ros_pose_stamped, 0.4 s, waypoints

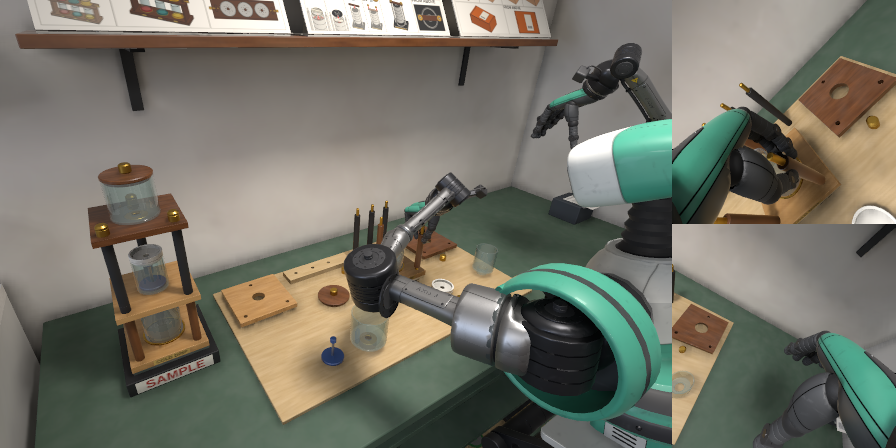R 438 -340 414, 0 0 -100, 98 -18 0, 96, tips 15 -12 123, 21 106 124, 4 106 125, -13 107 122, -28 104 102. L 568 -44 145, 6 -1 -100, -97 22 -6, 10, tips 15 -32 124, 24 -57 125, 6 -57 125, -10 -42 56, -22 -41 51. Base. Camera -79 665 660, 74 -48 -46, -54 -84 2
right_pose: {position: {x: 0.4376, y: -0.3404, z: 0.4140}, orientation: {x: 0.769, y: 0.639, z: -0.003, w: 0.000}}
right_gripper: {position: 0.0960}
right_thumb: {thumb_x: 0.0150, thumb_y: -0.0120, thumb_z: 0.1231}
right_index: {index_x: 0.0211, index_y: 0.1056, index_z: 0.1242}
right_middle: {middle_x: 0.0040, middle_y: 0.1063, middle_z: 0.1253}
right_ring: {ring_x: -0.0125, ring_y: 0.1067, ring_z: 0.1216}
right_little: {little_x: -0.0281, little_y: 0.1044, little_z: 0.1022}
left_pose: {position: {x: 0.5682, y: -0.0441, z: 0.1451}, orientation: {x: -0.625, y: 0.780, z: -0.025, w: 0.019}}
left_gripper: {position: 0.0099}
left_thumb: {thumb_x: 0.0148, thumb_y: -0.0323, thumb_z: 0.1240}
left_index: {index_x: 0.0243, index_y: -0.0570, index_z: 0.1255}
left_middle: {middle_x: 0.0058, middle_y: -0.0573, middle_z: 0.1253}
left_ring: {ring_x: -0.0097, ring_y: -0.0423, ring_z: 0.0561}
left_little: {little_x: -0.0219, little_y: -0.0414, little_z: 0.0512}
base: {forward: 0.0000, left: 0.0000, turn_left: 0.000}

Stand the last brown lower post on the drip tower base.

right_pose: {position: {x: 0.4376, y: -0.3402, z: 0.4141}, orientation: {x: 0.769, y: 0.640, z: -0.003, w: 0.000}}
right_thumb: {thumb_x: 0.0149, thumb_y: -0.0120, thumb_z: 0.1231}
left_pose: {position: {x: 0.5681, y: -0.0443, z: 0.1402}, orientation: {x: -0.625, y: 0.780, z: -0.025, w: 0.019}}
left_gripper: {position: 0.0000}
left_thumb: {thumb_x: 0.0152, thumb_y: -0.0415, thumb_z: 0.1213}
left_index: {index_x: 0.0231, index_y: -0.0520, index_z: 0.1237}
left_middle: {middle_x: 0.0056, middle_y: -0.0526, middle_z: 0.1234}
left_ring: {ring_x: -0.0098, ring_y: -0.0425, ring_z: 0.0558}
left_little: {little_x: -0.0216, little_y: -0.0412, little_z: 0.0517}
